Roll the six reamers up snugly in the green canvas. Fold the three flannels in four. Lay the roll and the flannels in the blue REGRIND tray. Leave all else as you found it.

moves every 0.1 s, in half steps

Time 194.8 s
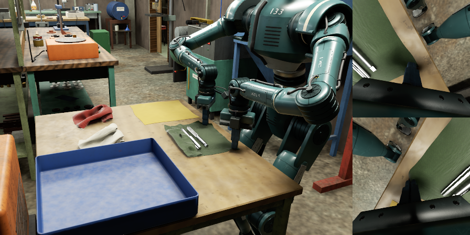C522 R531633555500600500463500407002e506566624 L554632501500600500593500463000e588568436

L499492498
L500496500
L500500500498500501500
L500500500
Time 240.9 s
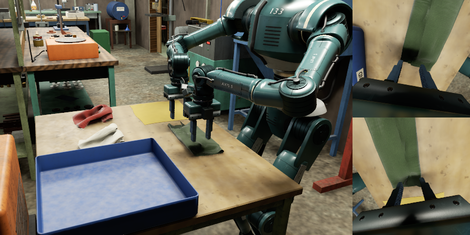C522 R503619540499600500408500460044e502564615 L523621491500600500592500540044e577565440

R503500501500506500500 L501502502500500500460
R504502503500514500500 L503504501500500500460
R504506504500520500500 L504506500
R506508508500528500500 L506508499
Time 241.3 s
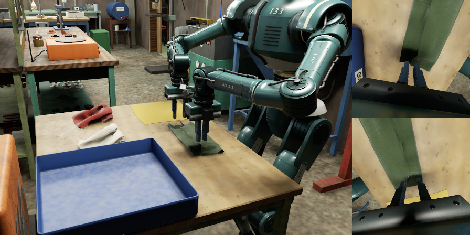C522 R504620541500600500404500471030e503565615 L524622492500600500592500540009e577565440

R506508508500534500500 L507512501
R506508508500536500500 L507512501
R508508507500536500500 L507512501
R509508509500536500500 L507510501
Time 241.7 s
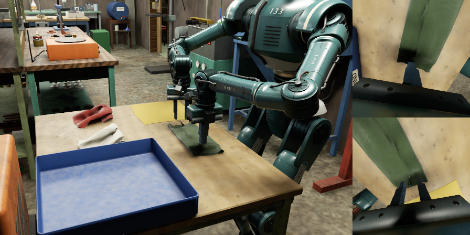C522 R506622543500600500400500498030e504567617 L525624492500600500592500540000e579566440

R507508510500536500500 L509510500
R507508510500536500500 L509512500
R506508508500534500500 L507512501
R505514506500526500500 L504514500
